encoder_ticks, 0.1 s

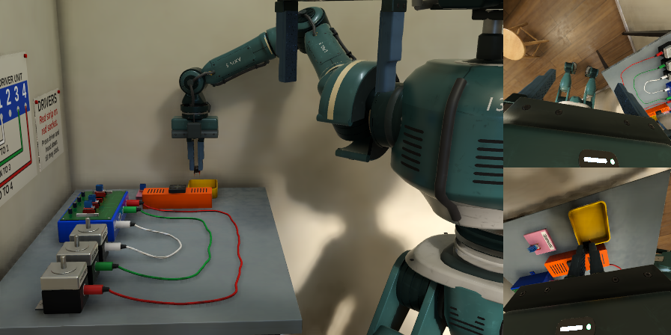R joints 50 137 -89 91 -59 65 -98, 40 -685 84, 0 0 -100, -71 71 0, 10. L joints 125 4 -83 57 -64 115 -118, 447 4 383, 0 0 -100, 0 -100 0, 110. Torso joints 350. Base. Camera 923 340 438, -70 -66 -26, -69 73 0
2619,3604,1037,3081,1373,2785,937,10,3466,2093,1108,2699,1322,3360,701,110,350,0,0,2048

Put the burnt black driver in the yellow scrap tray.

2634,3617,1005,3088,1364,2770,905,0,3466,2093,1108,2699,1322,3360,701,110,350,0,0,2048
